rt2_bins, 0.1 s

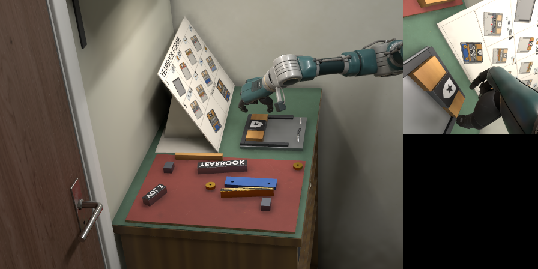R 501 -439 67, -5 -51 -86, 100 -9 -1, 41, tips 16 5 125, 15 79 125, 7 44 65, -10 41 58, -22 40 52. Base. Camera 476 1348 1096, 9 -85 -52, -99 -6 -9

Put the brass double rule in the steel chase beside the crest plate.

0 129 143 128 129 127 148 151 128 129 128 128 128 128 128 128 129 128 128 128 129 127 128 128 128 128
